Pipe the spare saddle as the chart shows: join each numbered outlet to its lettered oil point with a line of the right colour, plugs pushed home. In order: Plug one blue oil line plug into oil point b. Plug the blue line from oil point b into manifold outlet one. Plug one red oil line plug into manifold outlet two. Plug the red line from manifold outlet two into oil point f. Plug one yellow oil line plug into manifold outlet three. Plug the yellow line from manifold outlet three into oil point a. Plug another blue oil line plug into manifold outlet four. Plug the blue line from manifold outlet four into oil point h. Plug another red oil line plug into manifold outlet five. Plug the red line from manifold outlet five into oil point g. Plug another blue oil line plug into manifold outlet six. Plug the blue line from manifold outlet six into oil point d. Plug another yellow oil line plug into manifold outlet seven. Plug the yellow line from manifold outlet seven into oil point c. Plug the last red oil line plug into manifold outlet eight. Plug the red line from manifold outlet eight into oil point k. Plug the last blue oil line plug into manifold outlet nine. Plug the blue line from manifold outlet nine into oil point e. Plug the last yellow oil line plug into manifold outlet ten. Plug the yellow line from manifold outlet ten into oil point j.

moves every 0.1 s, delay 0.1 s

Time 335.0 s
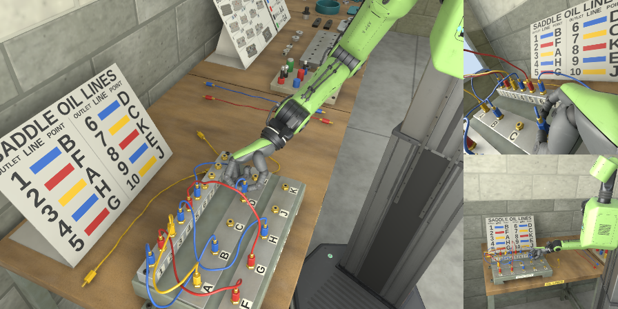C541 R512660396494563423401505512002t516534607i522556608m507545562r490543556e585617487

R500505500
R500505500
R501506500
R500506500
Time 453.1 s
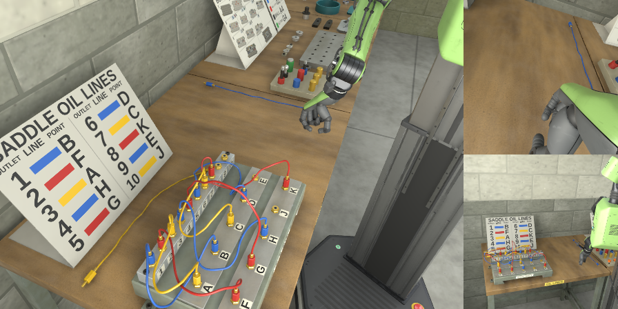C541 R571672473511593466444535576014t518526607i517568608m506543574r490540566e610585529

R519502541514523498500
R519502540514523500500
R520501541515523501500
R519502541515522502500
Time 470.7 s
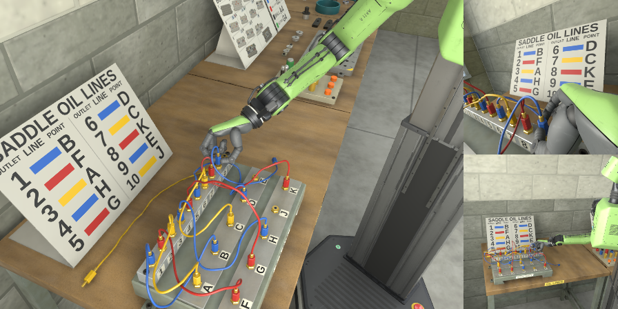C541 R496657417481570431402490516002t519535606i519558607m506545563r490543556e579614499

R502514505501500499500
R502515505
R502514505t501519488i504480488
hold
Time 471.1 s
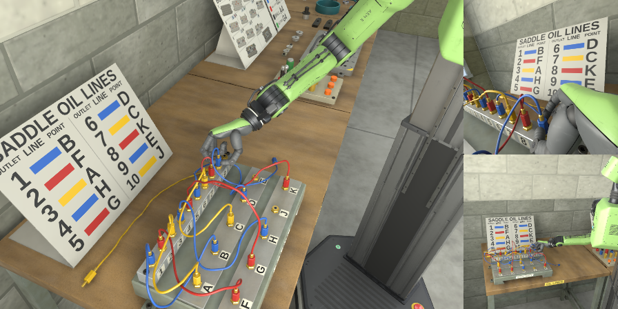C541 R496659417482570431402489515001t519536605i519559607m506545563r490543556e580615498

hold
R500508503
R498504502
R498501501
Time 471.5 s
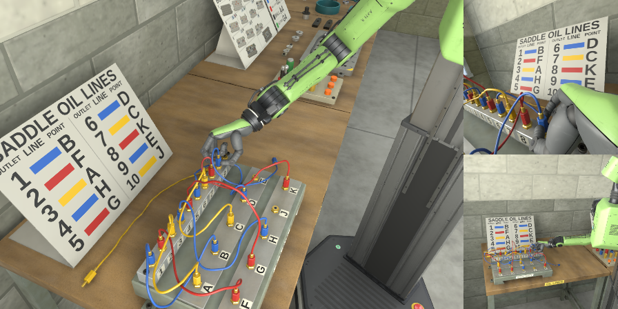C541 R496660417482570431402489515000t521537604i518560608m506545563r490543556e580615498

R498500501500501499500
R499503502t500519489i505479485
R500508502
R501510503
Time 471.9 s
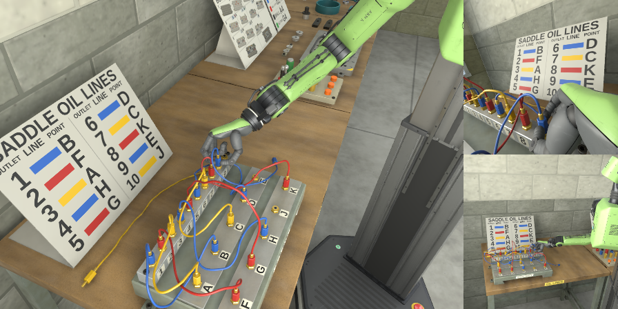C541 R496660417482571432402490516001t521536605i518559609m506545563r490543556e580615498

R501511504
R501509503
R500505502
hold
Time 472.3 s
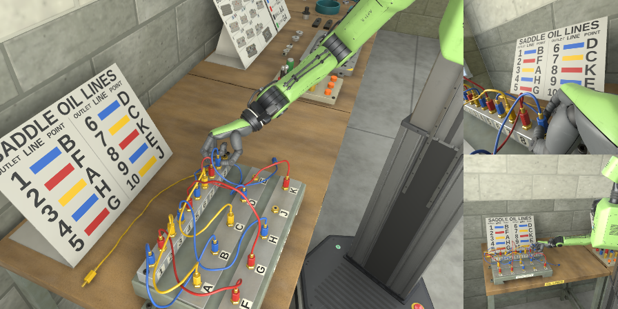C541 R496660417481570431402489515001t521536604i518559608m506545563r490543556e580615498

hold
Ri505479486
Rt498513494i503486491m500499503r500499502
Rt497501501i501498497m500498507r500499505
Rt496492502i499508499m500499507r500497509
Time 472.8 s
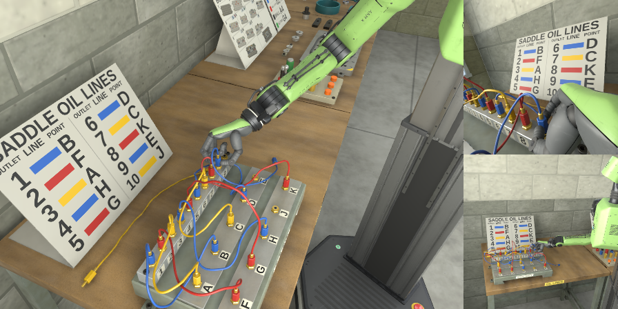C541 R496660417481570431402489516000t521536604i518559608m506545564r490543557e580615498

Rt496490503i499509500m500500506
Rt497490502i499509500m500500506r500498505
R499505501t499495500i499504500r500499505
Rt500499499i500501500
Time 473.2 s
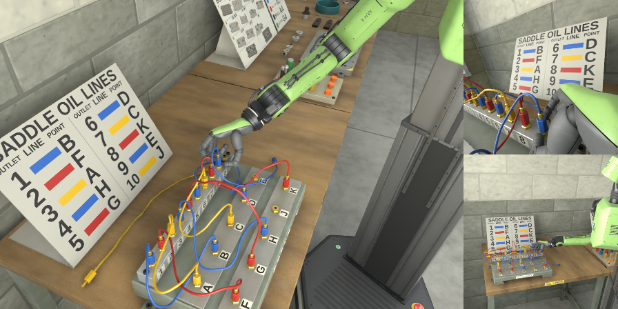C541 R496660418482571432402490516014t517526607i517568608m506543573r490540562e580615498

R499504503i500499500r500500505
R502498513499500499500r500500506
R507492525500498498500r500501506
R518490536500492497500
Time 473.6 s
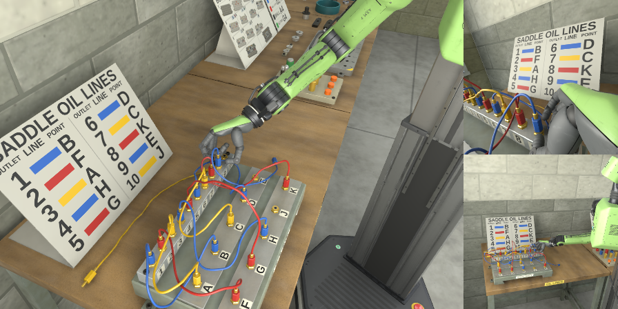C541 R497659421483572433402491515014t517526606i517568607m506543574r490539567e580613501

R529493541502486495500r500501499
R535500540506482493500
R537508536510481493500
R539520530515486496500r500500499
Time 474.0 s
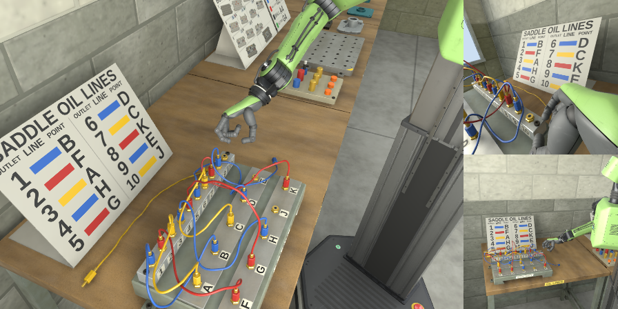C541 R510658438502577436400498494014t517526606i517568607m506543574r490540567e573590521

R541529526519492500500
R541530523520496502500
R538527520520496502500
R531521516517497501500
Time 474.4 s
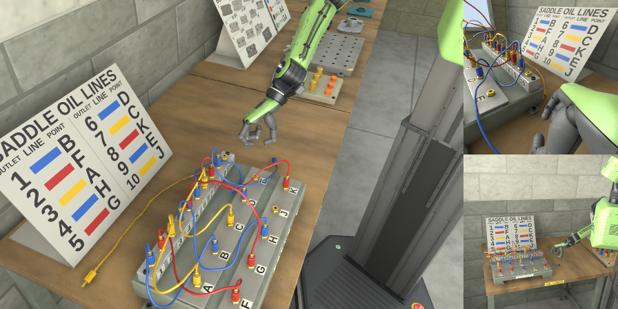C541 R527670450509591459401502483014t517526606i517568607m506543574r490540566e577584526

R523515512512497500500
R513509507507498499500
hold
hold
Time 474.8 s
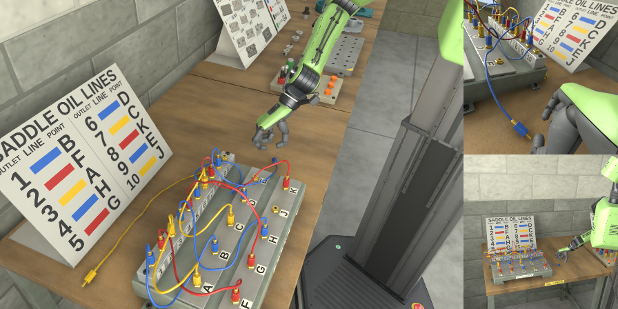C541 R535676455509596474402504480014t517526606i517568607m506543574r490540566e587589526

hold
R503503493498501500500
R505507485497502501500
R505510482496502502500
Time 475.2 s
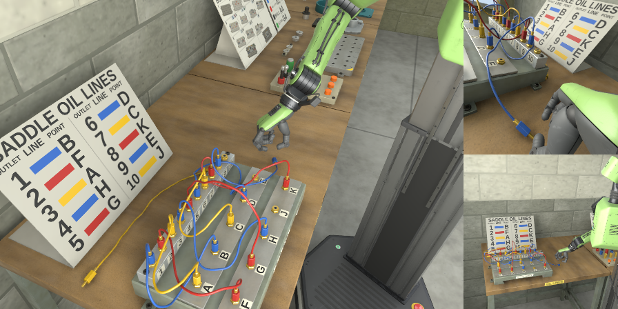C541 R536677453509596472402503481014t517526606i517568607m506543574r490540566e589590525

R504513483497501502500
R502514488498501502500
R500513493
R500508498
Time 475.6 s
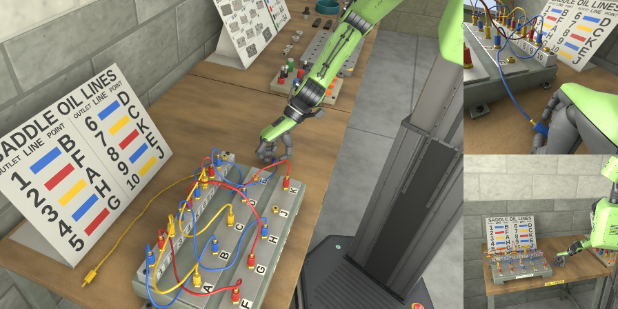C541 R537682447505595469401500483014t517526606i517568607m506543574r490540566e598601518

R500503500
hold
hold
R500498500
R500496500
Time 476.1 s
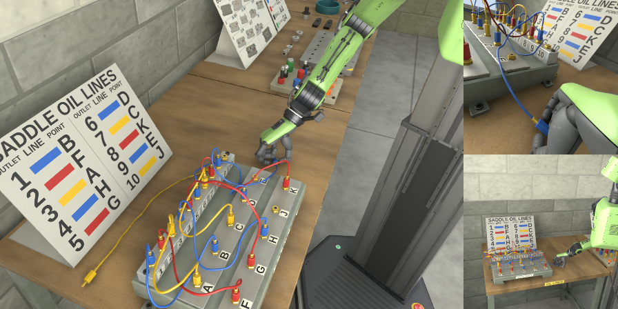C541 R537683446505595468401500483014t517526606i517568607m506543574r490540566e599603517

hold
hold
hold
Rt500505500i500495500
hold
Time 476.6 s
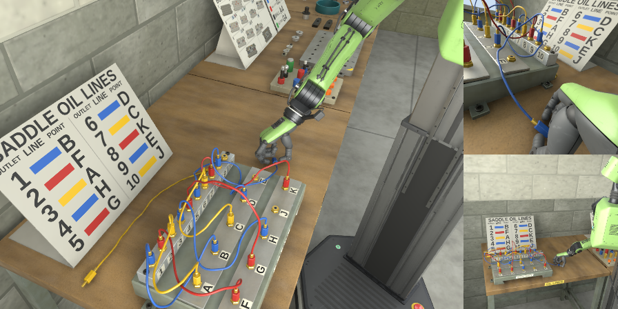C541 R537682446505595468401500483014t517526606i517568607m506543574r490540566e599602517

hold
Ri500495500
Rt500501500i501495500
Rt500501500i501495500
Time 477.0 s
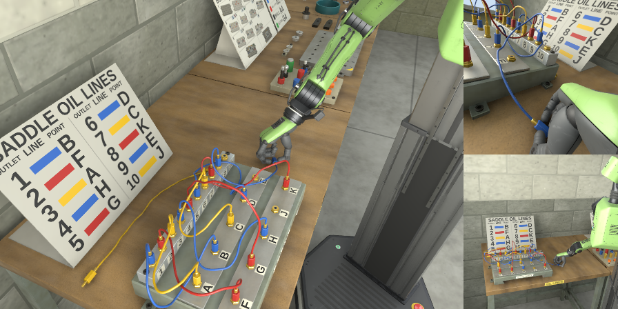C541 R537682447505595468401500483007t517531606i518563608m506543574r490540566e599602517

Rt500503500
Rt500501499i500499499m500500499r500500499
Ri500499499m500500497r500500497
Rt500502499i500497499
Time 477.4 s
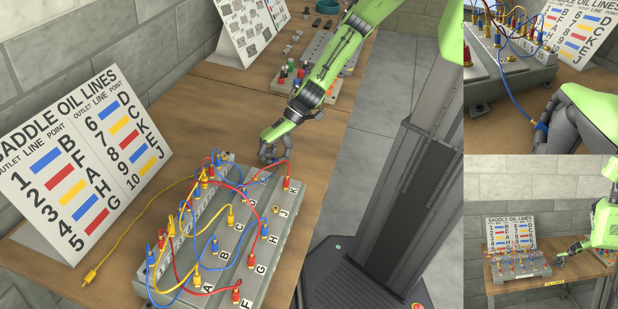C541 R537682447505595468401500483004t517532607i518559608m506543574r490540566e599602517

R500501500m500500497r500500497
Rm500500497r500500497
Rr500501498
Rm500500498r500501498
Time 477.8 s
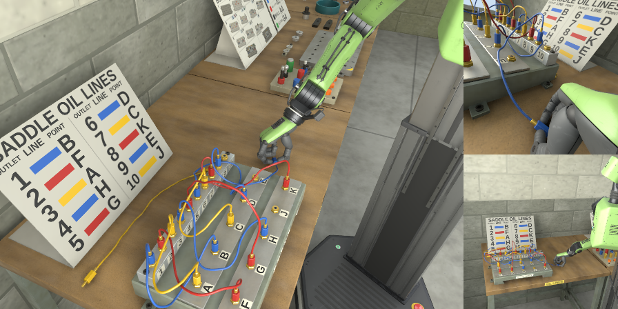C541 R537683446505595468401500483004t517532606i518559608m506543570r490540562e599602517

hold
R500501500503498501500
R500503500509496502500
R500504499514492503500
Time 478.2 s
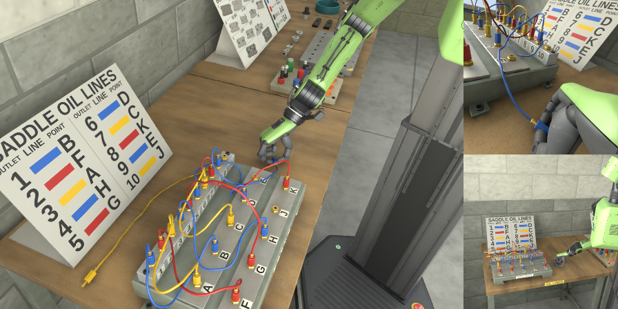C541 R537683447505595470402500482003t518533606i518559608m506543569r490541561e599603517

R500502499517487505500
R500501499518482506500
R500501499518479507500
R500501499517476508500
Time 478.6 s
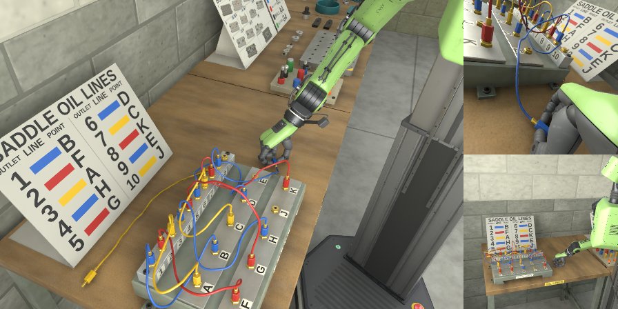C541 R537684447502600493407499464003t518533606i518559608m506543569r490541560e600606513

R501501499515475509500
R501501499513475510500
R501501499512475510500
R501502500511474511500
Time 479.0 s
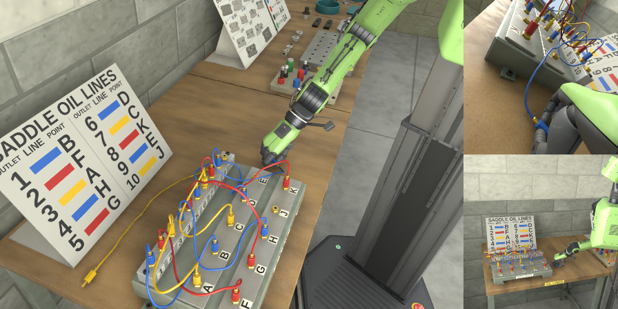C541 R536683447487598514425500434003t518533606i518559608m506543569r490541560e601608511

R501502500509474512500
R501502500508474513500
R501502501507475514500
R502502501506475516500
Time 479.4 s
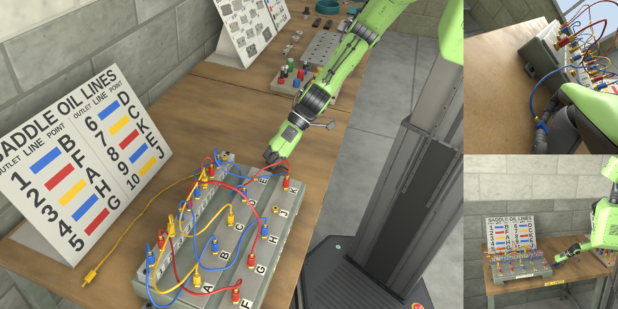C541 R535683447464591518455500411003t518533606i518559608m506543569r490541560e603607512

R502502501505476517500
R502502501504477518500
R502502502503479519500
R501502502501482518500
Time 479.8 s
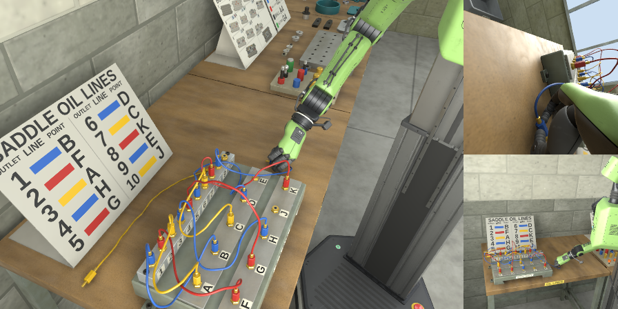C541 R535682446438578507488499401003t518533606i518559608m506543569r490541560e606605514

R501502502500486516500
R501502502500491511500
R500502502500496505500
hold
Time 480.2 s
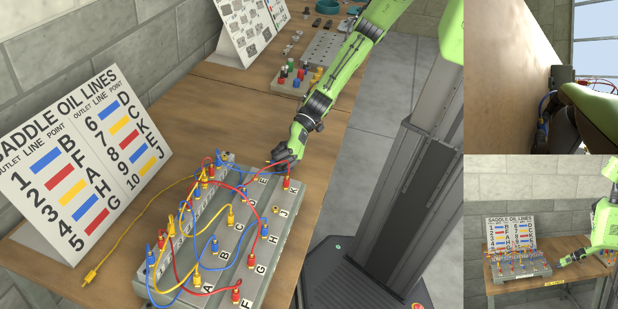C541 R535682446422562493509500400004t517533606i518560608m506543569r490541560e608605514

hold
Rt500503499i501494498
R500499502501499500500t501510495i502489494
R503488503502497498500t502516491i504483489m500501498r500500499
R505476502501495496500t502520488i504480487m500500497r500501498
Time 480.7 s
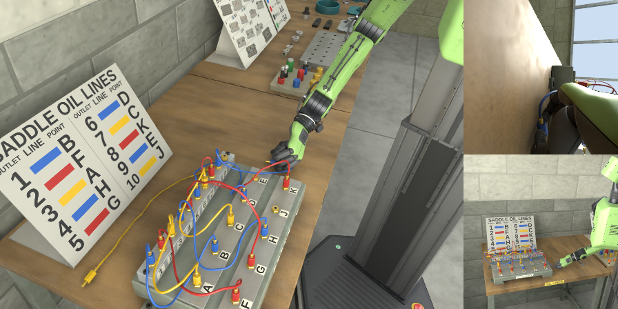C541 R535682446422562492510500401003t517533606i518559608m506543568r490541560e607604515

R501473495496499491500i504481488m500500497r500501497
R496476488491506486500i504482489m500500497
R492479483488511482500t502519489r499501498
R491481482486514481500m500501498r499501498
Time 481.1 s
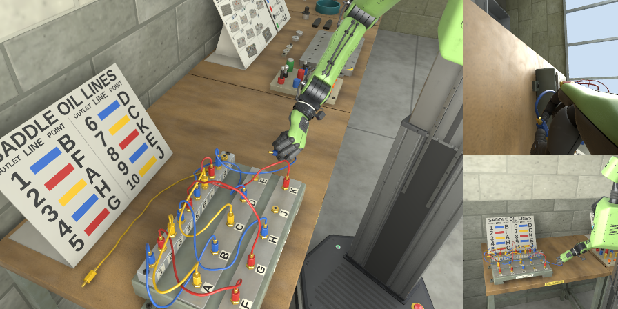C541 R535672445430571489510494401002t518534606i519557607m506544565r490542558e600596522

R491482482486515482500
R491481484486516482500
R491481484486516482500
R491482484487516483500
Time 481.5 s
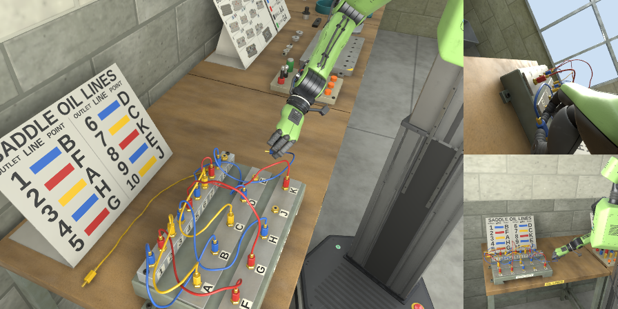C541 R532665437450585486484475405002t518534606i518557607m506545563r489543556e592595523

R491483484487517483500
R491483485486517483500
R491483486486517483500
R492483487486517483500
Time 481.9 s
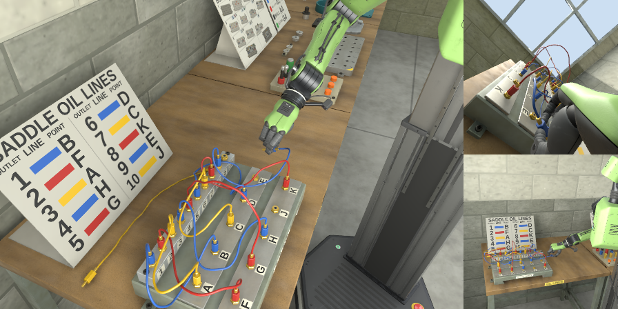C541 R529657430469592479454465418002t518534606i518557607m506545563r489543556e586595522

R492483487486517484500
R492483487486518484500
R491483488486518484500
R492482488485517485500
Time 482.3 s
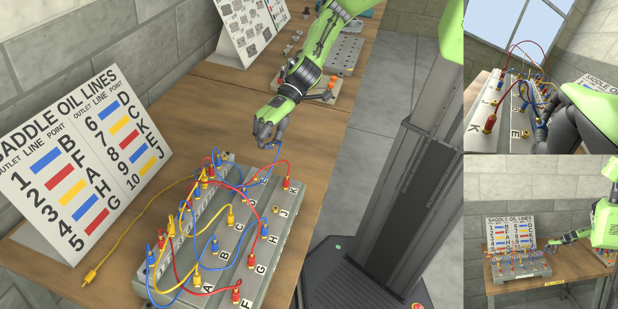C541 R526650425484593465427466441002t518534606i518557607m506545563r489543556e582595520

R492483489485517485500
R492483490485518485500
R492482490484518485500
R493482490484517486500
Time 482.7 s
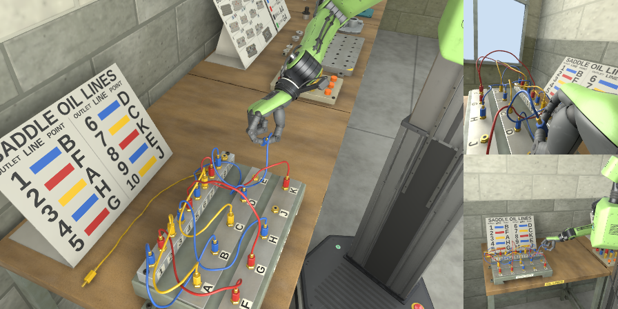C541 R523642419494585448408475470002t518534606i518557607m506545563r489543556e578596519

R493483491483517486500
R493487492483516487500
R495505495486513489500
R497525498489510492500
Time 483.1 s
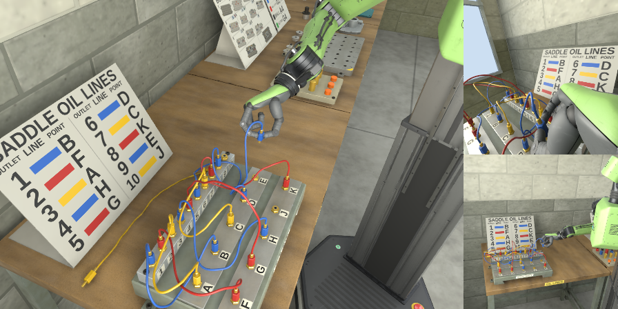C541 R520635415495571430400492498002t518534606i518557607m506545563r489543556e577597517

R499539500494506495500
R501544501498503499500
R501540501
R501530501500501500500
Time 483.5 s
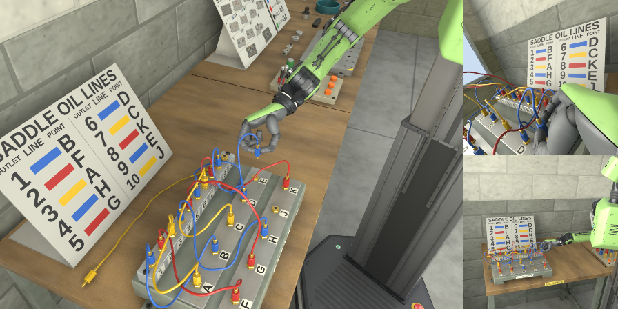C541 R519649415493564424400500509002t518534606i518557607m506545563r489543556e589609509

R500516501
hold
R500500500
hold
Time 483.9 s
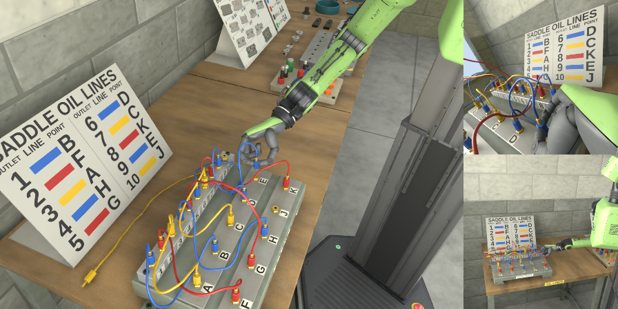C541 R519657415493564424400500510002t518534606i518557607m506545563r489543556e593612505

R500501500500499501500
R500505499495496505500
R500508499491493508500
R501508499493495506500
R501506500498498503500
